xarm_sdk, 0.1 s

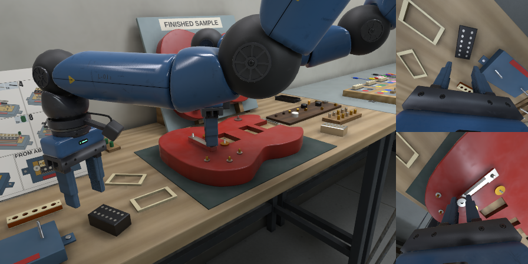R 498 106 79, 0 0 -100, 75 -66 0, 21. L 541 417 59, 0 0 -100, -24 97 0, 48. Base. Camera 58 587 340, 67 -66 -35, -72 -70 -5
right.set_servo_cartesian([497.5, 105.8, 79.0, -179.9, 0.2, 48.3])
right.set_gripper_position(188)
left.set_servo_cartesian([540.8, 416.5, 59.5, -180.0, -0.1, -165.9])
left.set_gripper_position(432)
base.move(0.0, 0.0, 0.0)

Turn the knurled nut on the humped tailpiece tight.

right.set_servo_cartesian([497.6, 106.0, 79.8, -179.9, 0.2, 48.4])
right.set_gripper_position(324)
left.set_servo_cartesian([540.9, 416.4, 59.6, -180.0, -0.1, -165.9])
